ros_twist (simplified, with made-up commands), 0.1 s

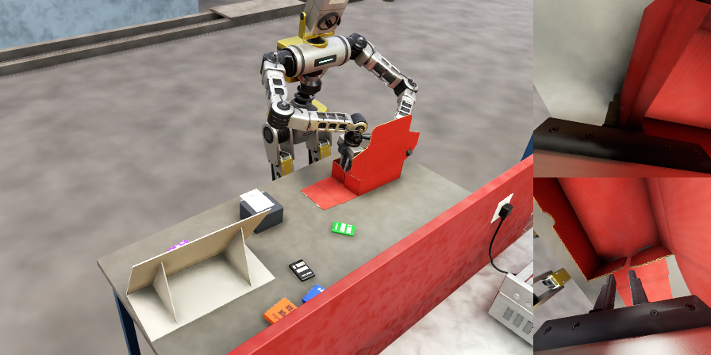R 409 -112 103, -15 1 -99, 97 -17 -15, 23. L 384 136 20, -27 0 -96, -1 -100 0, 9. Base. Camera 1434 -1241 1117, -65 48 -59, 57 82 3

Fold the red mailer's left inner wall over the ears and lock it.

right_twist: {linear: {x: -0.008, y: -0.178, z: 0.003}, angular: {x: -0.07, y: -0.16, z: -1.46}}
right_gripper: {position: 0.000}
left_twist: {linear: {x: 0.000, y: -0.001, z: 0.011}, angular: {x: 0.00, y: 0.00, z: 0.00}}
left_gripper: {position: 0.000}
cmd_vel: {linear: {x: 0.000, y: 0.000}, angular: {z: 0.00}}
